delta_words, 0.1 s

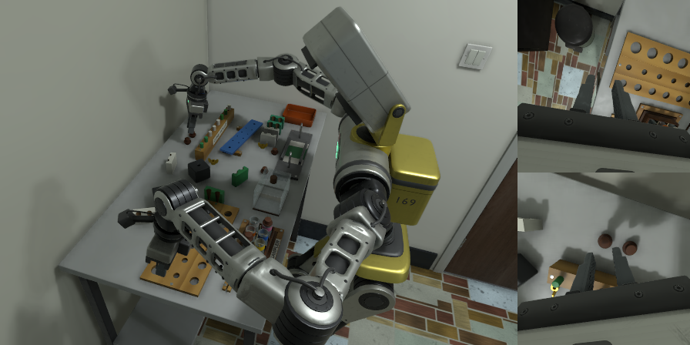R -205 760 1153, -20 98 -6, -23 1 97, 27. L -158 663 477, -20 98 5, 22 -1 98, 27. Base. Camera 833, 4 64 77, 100 -6 0

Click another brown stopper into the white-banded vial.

R left 2 down 9 away 2 tipaway 1 L right 0 B500500500
